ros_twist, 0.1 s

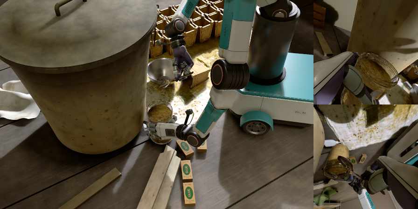R 362 162 265, 1 98 -18, -54 -15 -83, 0, tips 15 41 121, 23 54 121, 6 55 122, -8 29 64, -17 31 56. L 419 291 127, 43 -80 -43, -88 -47 0, 93, tips 11 16 118, 22 -114 112, 4 -102 122, -12 -97 119, -28 -112 91. Camera 183 1193 1204, 18 -67 -72, -98 -22 -4

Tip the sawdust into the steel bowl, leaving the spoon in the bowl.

right_twist: {linear: {x: 0.006, y: 0.151, z: 0.045}, angular: {x: 0.29, y: 0.41, z: -0.50}}
right_gripper: {position: 0.000}
right_thumb: {thumb_x: 0.000, thumb_y: 0.000, thumb_z: 0.000}
right_index: {index_x: 0.000, index_y: 0.000, index_z: 0.000}
right_middle: {middle_x: 0.000, middle_y: 0.000, middle_z: 0.000}
right_ring: {ring_x: 0.000, ring_y: 0.000, ring_z: 0.000}
right_little: {little_x: 0.000, little_y: 0.000, little_z: 0.000}
left_twist: {linear: {x: 0.000, y: 0.000, z: 0.000}, angular: {x: 0.00, y: 0.00, z: 0.00}}
left_gripper: {position: 0.093}
left_thumb: {thumb_x: 0.000, thumb_y: 0.000, thumb_z: 0.000}
left_index: {index_x: 0.000, index_y: 0.000, index_z: 0.000}
left_middle: {middle_x: 0.000, middle_y: 0.000, middle_z: 0.000}
left_ring: {ring_x: 0.000, ring_y: 0.000, ring_z: 0.000}
left_little: {little_x: 0.000, little_y: 0.000, little_z: 0.000}
